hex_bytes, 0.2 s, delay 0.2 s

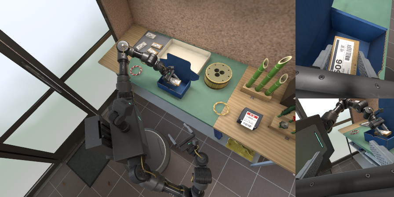R 21 978 260, -55 7 83, 84 5 54, 110. L 46 1138 720, 62 71 -33, -47 0 -88, 57. Base. Camera 1217, -15 88 45, 99 17 0

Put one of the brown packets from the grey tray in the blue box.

80080080080080080000077780788680080080083C800800800
